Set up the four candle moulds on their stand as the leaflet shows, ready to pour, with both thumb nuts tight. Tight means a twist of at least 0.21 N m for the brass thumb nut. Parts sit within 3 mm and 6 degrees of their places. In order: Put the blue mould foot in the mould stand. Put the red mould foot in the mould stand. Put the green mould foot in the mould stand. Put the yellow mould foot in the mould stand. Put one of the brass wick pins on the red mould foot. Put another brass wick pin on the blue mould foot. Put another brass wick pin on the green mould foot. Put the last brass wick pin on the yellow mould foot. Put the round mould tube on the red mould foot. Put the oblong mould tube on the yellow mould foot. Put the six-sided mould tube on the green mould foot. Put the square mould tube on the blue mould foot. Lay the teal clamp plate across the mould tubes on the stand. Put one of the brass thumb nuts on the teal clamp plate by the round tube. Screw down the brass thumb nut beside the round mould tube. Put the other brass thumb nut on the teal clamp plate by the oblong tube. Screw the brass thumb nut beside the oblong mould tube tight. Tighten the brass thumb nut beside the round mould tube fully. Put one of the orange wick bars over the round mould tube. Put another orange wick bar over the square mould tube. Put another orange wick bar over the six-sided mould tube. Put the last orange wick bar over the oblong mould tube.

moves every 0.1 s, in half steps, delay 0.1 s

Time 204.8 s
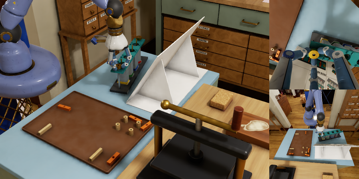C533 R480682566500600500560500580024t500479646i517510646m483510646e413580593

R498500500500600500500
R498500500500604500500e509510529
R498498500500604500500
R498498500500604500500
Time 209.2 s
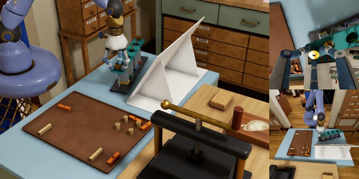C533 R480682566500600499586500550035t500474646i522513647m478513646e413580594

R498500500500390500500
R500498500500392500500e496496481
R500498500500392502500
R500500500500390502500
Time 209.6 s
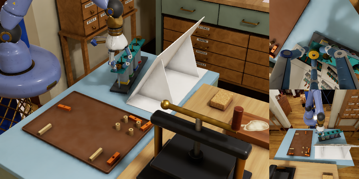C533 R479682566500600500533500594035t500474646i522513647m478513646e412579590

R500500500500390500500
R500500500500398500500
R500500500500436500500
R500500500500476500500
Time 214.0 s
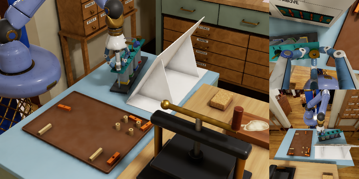C533 R479682566500600499426500433031t500477645i521511646m480512647e421595618

R500498500500390500500t500498501e487474472
R500498500500390500500
R500500500500392500500
R498500500500392500500e489478469
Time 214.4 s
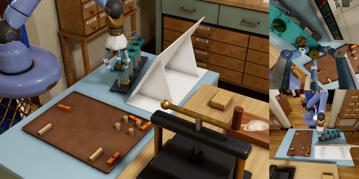C533 R480682566500600499498499400035t500475646i522512647m478513647e419589612

R500500500500390502500
R500500500500390502500
R500498498502390502500e491484469
R498498500502392500500
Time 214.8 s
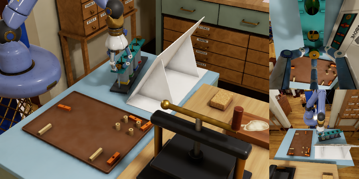C533 R479682566500600499578499437035t500475646i522512647m478513647e416584603

R500500500500392500500
R500500500500390500500
R500498500500390502500e494490475
R500498500500392502500
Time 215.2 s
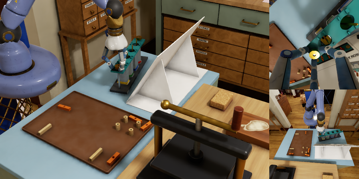C533 R479682566500600499600500503035t500475646i522512647m478513647e414581598

R500500500500392500500
R500500500502390500500
R500500500500390502500e494496477
R500500500500392502500
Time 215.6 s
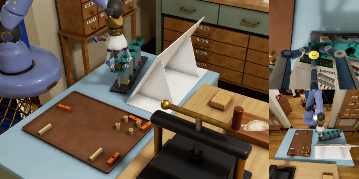C533 R479682566500600500559500581035t500475646i522512647m478513647e413579591

R500500500500392500500
R498498498502390500500
R498498500500390500500e496496481
R500500500500398500500
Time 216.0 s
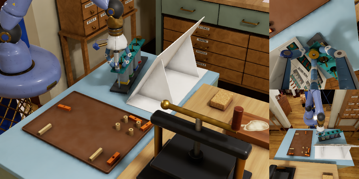C533 R479682566500600500483500599035t500475646i522512647m478513647e411578586

R500500502500436500500
R500500500500476500500
hold
R500500500
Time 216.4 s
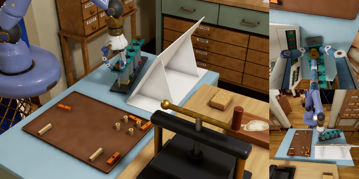C533 R479682566500600499447501585035t500475646i522512647m478513647e411578585

Rt500502500i497499500m503499500
R500498500500502500500t500504500i496498500m504497500
R500498500500512500500i496498500m504497500
R500500500500548500500t500504500i496497500m504497500
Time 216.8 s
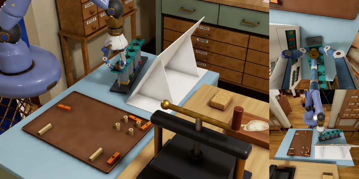C533 R479682566500600499449501586028t500477646i519511647m481511647e411578585

R500500500500586500500t500501500i499499499m501499499
R500500500500606500500t500504498i494497497m506497497
R498500500500612500500t500508496i489495494m511493494e507504529
R498500500500612500500t500510495i486494493m513492493
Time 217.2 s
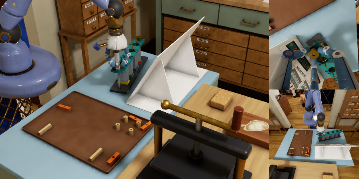C533 R479682566500600500518500598025t500479646i518510646m482511646e412579589

R500498500500612500500t500509496
R500498500500612500500i488494495
R500498500498612498500e505508531
R498498500498610498500
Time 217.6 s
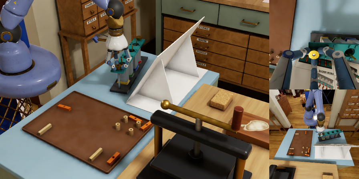C533 R480682566500600500579500562024t500479645i517510646m483510646e414580593

R498498500500610500500
R498498500500610500500
R498498500500612500500e509512533
R498498500500612500500
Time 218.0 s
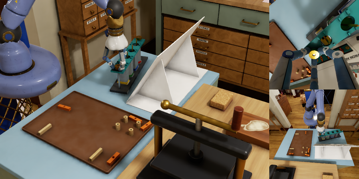C533 R480682566500600500597500475024t500480645i517510646m483511646e415583601

R498498500500612500500
R498498500500610500500e509518533
R498498500498610500500
R498498502498612500500
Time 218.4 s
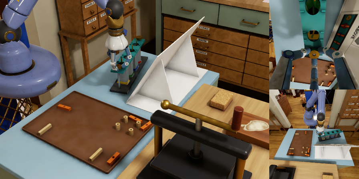C533 R480682566500600500557500418024t500480645i517510646m483511646e417585606

R498498500500612498500i487493494m512491494
R498498500500612498500e510524535
R500496502500610500500
R500498502500610500500
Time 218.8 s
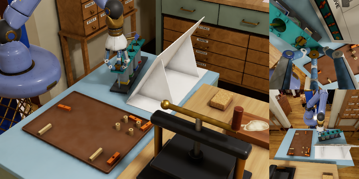C533 R479682566500600500468500405024t500480645i517510646m483510646e420591614

R500498500500610500500e513530531
R500498502500612500500
R500498502500612500500
R500496500500610500500e511532527
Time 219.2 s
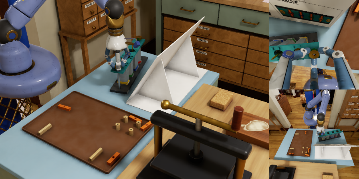C533 R479682566500600500409500458024t500480645i517510646m483510646e422598620

R500496500500602500500t500506498i490495495m509493495
R500496500500568500500t500502499i496498498m503498498
Rt500499500i500501500m499500500
R500498500500494500500t500499500i501501500m499501500
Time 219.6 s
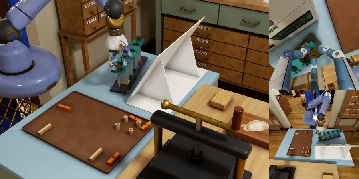C533 R479682566500600500400500507026t500478646i519510647m482511646e424602623

R500500500500474500500t500498500i501501500m498501500
R500502500500440500500t500498500i502501500m498501500
R498500500500408500500e489476485
R498500500500392500500t500500499
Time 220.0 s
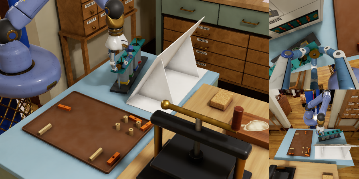C533 R479682566500600500406500467031t500476646i521512647m480512647e423598621

R500500500500390500500t500500499i502501500m498501500
R500500500500390500500t500499501
R498498500500392500500t500498501e487474472
R500498500500392500500m499500500
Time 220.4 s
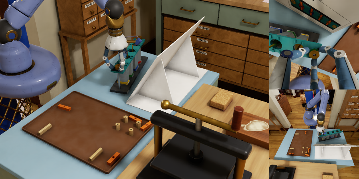C533 R479682566500600500459500409034t500475646i522513647m478513647e420592615

R500500500500390500500
R500500500500390502500
R500498500500390502500e491480471
R500498500500390500500
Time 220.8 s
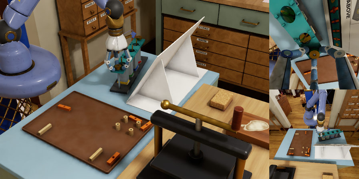C533 R479682566500600499538499407035t500475646i522513647m478513647e418587608

R498500500500392500500
R498500498500392500500e493484471
R500500500502392502500
R502498500502390502500
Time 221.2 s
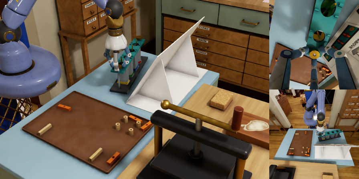C533 R479683566500600499589499454035t500475646i522513647m478513647e416584604

R500498498500390500500
R500498500500392500500
R500500500500392500500e494492477
R500500500500390502500
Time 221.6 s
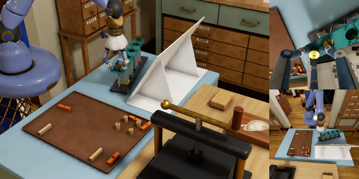C533 R479682566500600499595500532035t500475646i522513647m478513647e414581597

R498500500500390502500
R500500500502392500500
R500500500502392500500
R500500500500390500500e496496481
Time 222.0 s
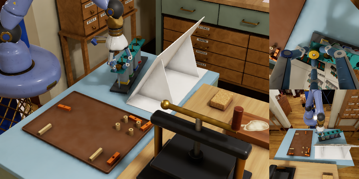C533 R479683566500600500533500594035t500475646i522513647m478513647e413579589

R500498500500390500500
R500498502500390500500
R500500500500398500500
R498500500500436500500
